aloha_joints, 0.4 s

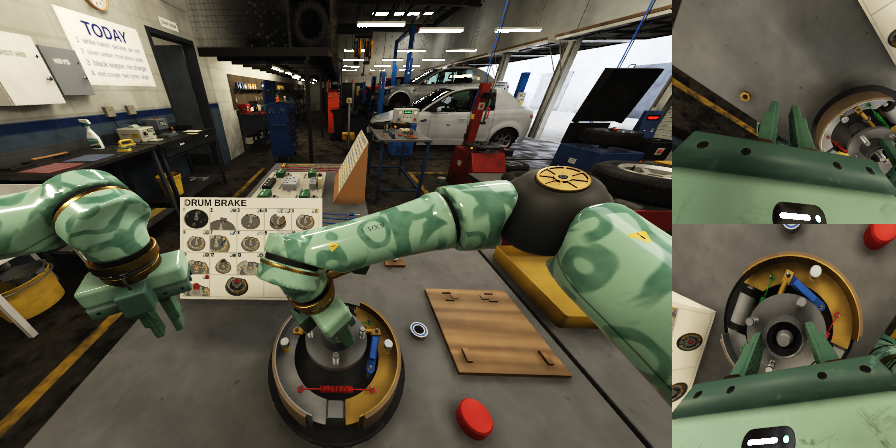R joints 112 1 -106 99 -123 109 113, 424 0 1010, 20 -28 -94, -80 -60 0, 57. L joints 118 64 -102 125 -114 110 -127, 388 273 1069, 1 0 -100, 46 -89 0, 16. Torso joints 335. Base. Head 0 31. Camera 159 1 1395, 86 0 -51, 0 -100 0
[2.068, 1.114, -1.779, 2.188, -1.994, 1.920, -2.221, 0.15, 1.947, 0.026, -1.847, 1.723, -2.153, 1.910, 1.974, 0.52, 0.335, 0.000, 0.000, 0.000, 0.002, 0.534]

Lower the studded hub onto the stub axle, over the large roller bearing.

[2.068, 1.115, -1.779, 2.189, -1.994, 1.919, -2.220, 0.15, 1.941, 0.022, -1.850, 1.721, -2.157, 1.908, 1.978, 0.44, 0.335, 0.000, 0.000, 0.000, 0.002, 0.534]
